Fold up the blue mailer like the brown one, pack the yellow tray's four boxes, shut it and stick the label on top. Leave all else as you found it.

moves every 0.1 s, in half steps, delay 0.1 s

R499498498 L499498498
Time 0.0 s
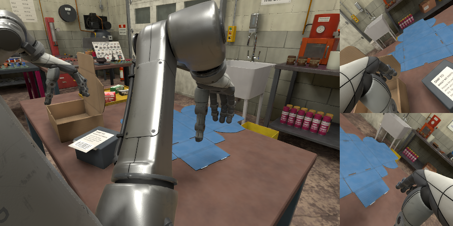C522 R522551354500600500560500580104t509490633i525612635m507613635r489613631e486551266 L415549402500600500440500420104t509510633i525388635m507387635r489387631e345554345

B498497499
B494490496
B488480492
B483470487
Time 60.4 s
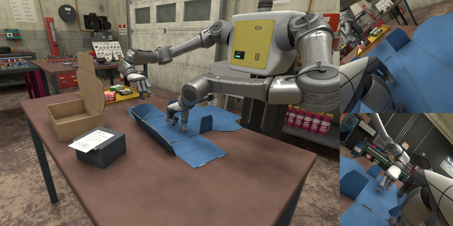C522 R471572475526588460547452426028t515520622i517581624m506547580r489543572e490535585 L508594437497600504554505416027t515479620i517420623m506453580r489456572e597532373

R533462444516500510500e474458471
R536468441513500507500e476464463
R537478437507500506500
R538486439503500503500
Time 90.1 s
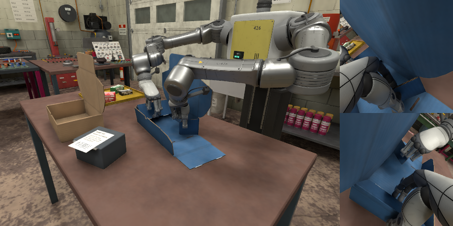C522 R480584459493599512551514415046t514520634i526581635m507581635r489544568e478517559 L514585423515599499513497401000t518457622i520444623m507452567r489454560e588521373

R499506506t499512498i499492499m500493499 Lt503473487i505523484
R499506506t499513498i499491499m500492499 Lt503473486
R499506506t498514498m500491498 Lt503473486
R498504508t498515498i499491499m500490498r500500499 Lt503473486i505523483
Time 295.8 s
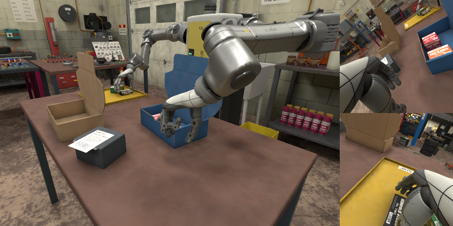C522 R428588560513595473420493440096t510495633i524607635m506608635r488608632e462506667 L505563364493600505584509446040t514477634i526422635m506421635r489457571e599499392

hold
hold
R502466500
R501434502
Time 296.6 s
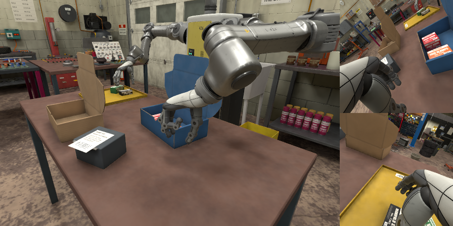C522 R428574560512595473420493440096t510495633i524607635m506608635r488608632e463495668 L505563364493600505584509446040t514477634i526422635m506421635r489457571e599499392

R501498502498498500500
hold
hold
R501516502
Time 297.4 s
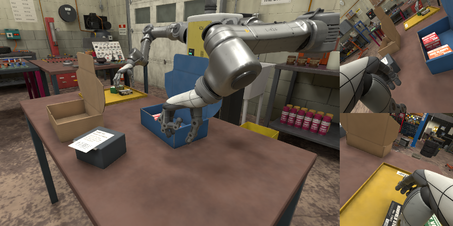C522 R428581560513595472420493440096t510495633i524607635m506608635r488608632e462498668 L505563364493600505584509446040t514477634i526422635m506421635r489457571e599498392

R501544502
R501526502
hold
hold
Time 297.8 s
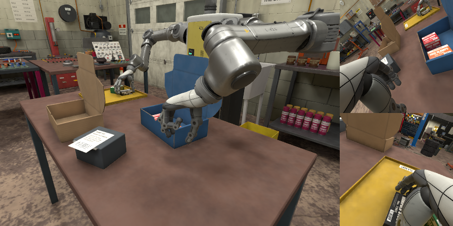C522 R428589560513595472421493440096t510495633i524607635m506608635r488608632e462507667 L505563364493600505584509446040t514477634i526422635m506421635r489457571e599498392

hold
R501466502
R501434502
R502418500
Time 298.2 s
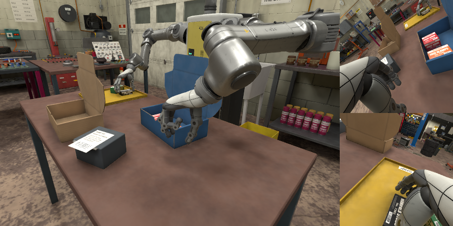C522 R428585560513595472420493440096t510495633i524607635m506608635r488608632e462505668 L505563364493600505584509446040t514477634i526422635m506421635r489457571e599499392

R502424500
R502452500
R501480502
hold
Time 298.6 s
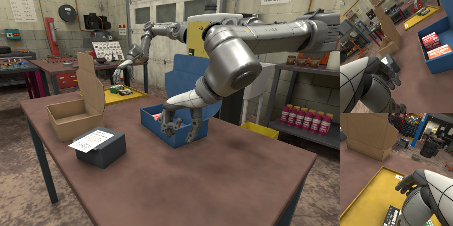C522 R428573560513595472420493440096t510495633i524607635m506608635r488608632e463493668 L506563364493600505584509446040t514477634i526422635m506421635r489457571e599498392

hold
R502518500
R502538500502500500500
R501556502
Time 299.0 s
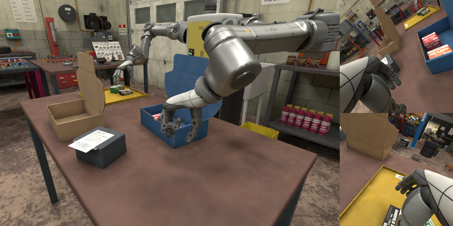C522 R428575560513595472421493440096t510495633i524607635m506608635r488608632e463493668 L505563364493600505584509446040t514477634i526422635m506421635r489457571e599498392

R501564502
R501560502
R501546502e496540493
R501524502e497522495
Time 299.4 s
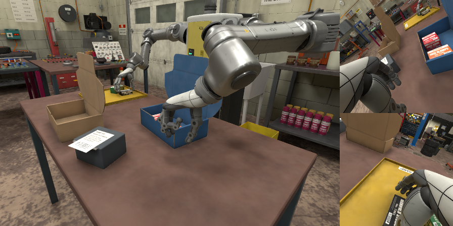C522 R428587560513595473421494440096t510495633i524607635m506608635r488608632e462504668 L505563364493600505584509446040t514477634i526422635m506421635r489457571e599499392

Re499508498
hold
R502498500
hold
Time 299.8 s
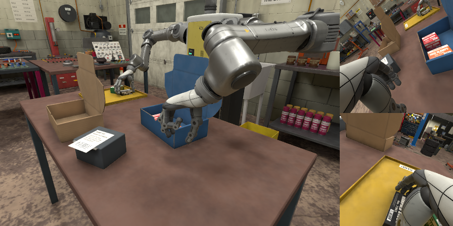C522 R428589560513596473420493440096t510495633i524607635m506608635r488608632e462507667 L505563364493600505584509446040t514477634i526422635m506421635r489457571e599498392

hold
R501466502
R501434502
R501420502
R502426500
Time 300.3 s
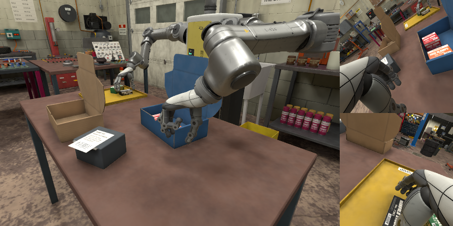C522 R428583560512596473421493440096t510495633i524607635m506608635r488608632e462501668 L505563364493600505584509446040t514477634i526422635m506421635r489457571e599498392

R502452500
hold
R500498502
hold
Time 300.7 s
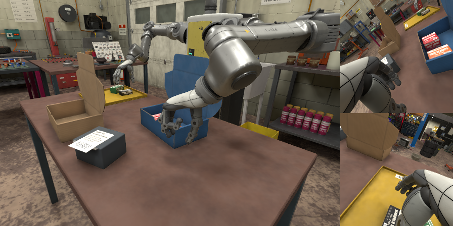C522 R428573560512596473420493440096t510495633i524607635m506608635r488608632e463493668 L506563364493600505584509446040t514477634i526422635m506421635r489457571e599499392

R501502502
R501516502
R501534502
R501552502e491546494
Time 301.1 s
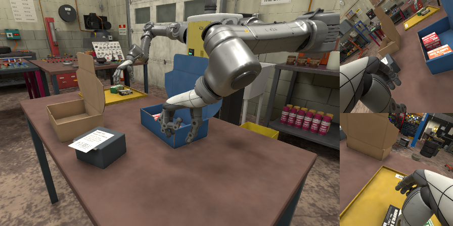C522 R428574560512596473420493440096t510495633i524607635m506608635r488608632e463494668 L505563364493600505584509446040t514477634i526422635m506421635r489457571e599498392

R501562502498502501500e493550494
R501558502e497552495
R502546500500500500500
R502524500
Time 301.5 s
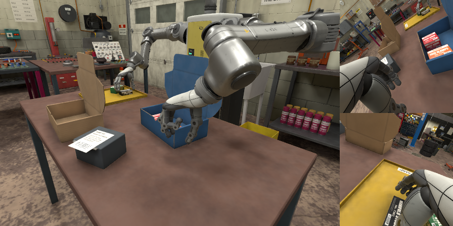C522 R428586560512595472420493440096t510495633i524607635m506608635r488608632e462504668 L505563364493600505584509446040t514477634i526422635m506421635r489457571e599499392

hold
hold
R501468502
R500436502
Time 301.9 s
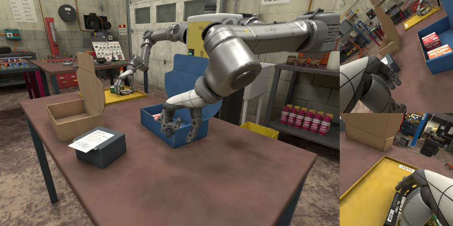C522 R428589560512595473420493440096t510495633i524607635m506608635r488608632e462506667 L505563364493600505584509446040t514477634i526422635m506421635r489457571e599499392

R500418502
R501424502
R503452503
hold
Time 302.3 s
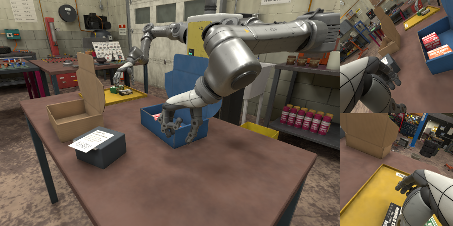C522 R428575560512595473420493440096t510495633i524607635m506608635r488608632e463494668 L505563364493600505584509446040t514477634i526422635m506421635r489457571e599499392

R500498502
hold
R502502500
R502516500
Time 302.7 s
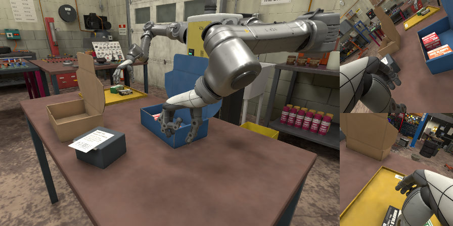C522 R428573560512595473420493440096t510495633i524607635m506608635r488608632e463492668 L505563364493600505584509446040t514477634i526422635m506421635r489457571e599499392

R501534502
R501552502
R501564502
R500560502
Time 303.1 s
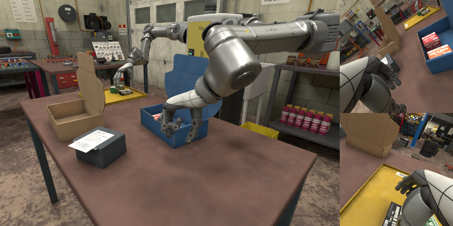C522 R428579560512595473420493440096t510495633i524607635m506608635r488608632e462498668 L505563364493600505584509446040t514477634i526422635m506421635r489457571e599499392

R502546500
R502524500
hold
hold
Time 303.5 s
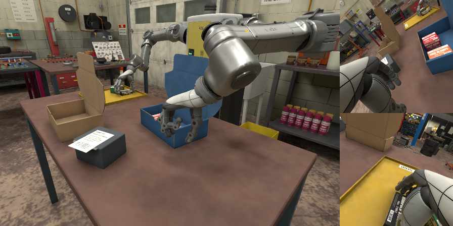C522 R428589560512595473420493440096t510495633i524607635m506608635r488608632e462507667 L505563364493600505584509446040t514477634i526422635m506421635r489457571e599499392

hold
R501466502
R501434502e496440501
R501418502e499424504
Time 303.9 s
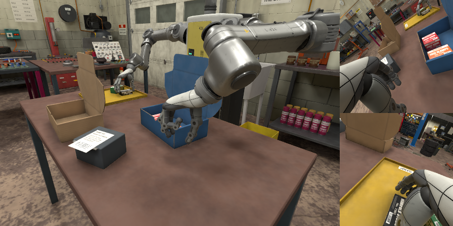C522 R428585560512595473420493440096t510495633i524607635m506608635r488608632e462505668 L505563364493600505584509446040t514477634i526422635m506421635r489457571e599499392

R502424500
R502452500
hold
hold
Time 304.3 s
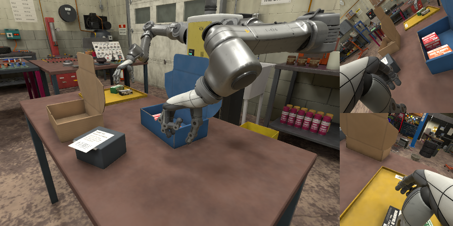C522 R428573560512595473420493440096t510495633i524607635m506608635r488608632e463492668 L506563364493600505584509446040t514477634i526422635m506421635r489457571e599499392

R501500502
R501502502
R501516502
R501534502
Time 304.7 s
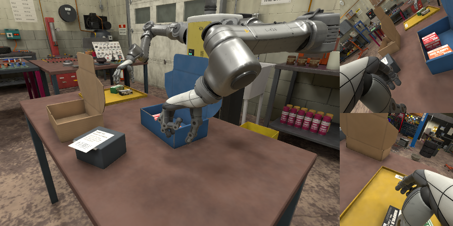C522 R428573560512595473420493440096t510495633i524607635m506608635r488608632e463492668 L505563364493600505584509446040t514477634i526422635m506421635r489457571e599499392

R501554502
R501562502
R501558502
R501546502
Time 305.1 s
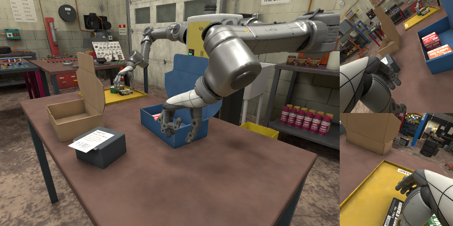C522 R428585560512595473420493440096t510495633i524607635m506608635r488608632e462501668 L505563364493600505584509446040t514477634i526422635m506421635r489457571e599499392

R502526500
hold
hold
hold
R501466502
